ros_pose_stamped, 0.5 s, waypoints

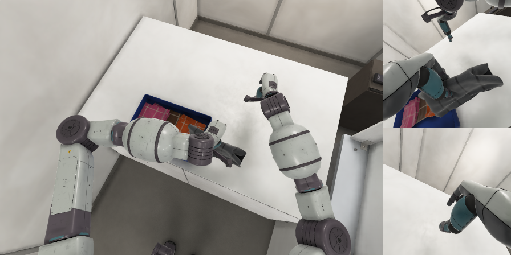R 1012 -7 963, 24 20 -95, 96 7 26, 37, tips 21 18 153, 22 98 155, 8 54 93. L 693 72 975, -1 1 -100, -100 -7 1, 12, tips 18 -35 154, 30 -66 156, 7 -69 158. Base. Camera 419 6 1847, 30 20 -93, 45 -89 -4
right_pose: {position: {x: 1.0122, y: -0.0073, z: 0.9631}, orientation: {x: 0.663, y: 0.732, z: 0.156, w: 0.022}}
right_gripper: {position: 0.0373}
right_thumb: {thumb_x: 0.0212, thumb_y: 0.0182, thumb_z: 0.1533}
right_index: {index_x: 0.0215, index_y: 0.0977, index_z: 0.1548}
right_middle: {middle_x: 0.0083, middle_y: 0.0541, middle_z: 0.0930}
left_pose: {position: {x: 0.6928, y: 0.0724, z: 0.9746}, orientation: {x: -0.731, y: 0.683, z: 0.004, w: 0.000}}
left_gripper: {position: 0.0119}
left_thumb: {thumb_x: 0.0180, thumb_y: -0.0351, thumb_z: 0.1543}
left_index: {index_x: 0.0296, index_y: -0.0661, index_z: 0.1559}
left_middle: {middle_x: 0.0069, middle_y: -0.0686, middle_z: 0.1581}
base: {forward: 0.0000, left: 0.0000, turn_left: 0.000}

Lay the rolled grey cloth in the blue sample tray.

right_pose: {position: {x: 1.0119, y: -0.0073, z: 0.9633}, orientation: {x: 0.663, y: 0.732, z: 0.156, w: 0.023}}
right_gripper: {position: 0.0374}
right_thumb: {thumb_x: 0.0214, thumb_y: 0.0182, thumb_z: 0.1533}
right_index: {index_x: 0.0215, index_y: 0.0979, index_z: 0.1548}
right_middle: {middle_x: 0.0085, middle_y: 0.0542, middle_z: 0.0922}
left_pose: {position: {x: 0.7241, y: 0.1571, z: 0.9805}, orientation: {x: -0.731, y: 0.683, z: 0.004, w: 0.000}}
left_gripper: {position: 0.0002}
left_thumb: {thumb_x: 0.0256, thumb_y: -0.0762, thumb_z: 0.1394}
left_index: {index_x: 0.0283, index_y: -0.0386, index_z: 0.1437}
left_middle: {middle_x: 0.0070, middle_y: -0.0502, middle_z: 0.1481}
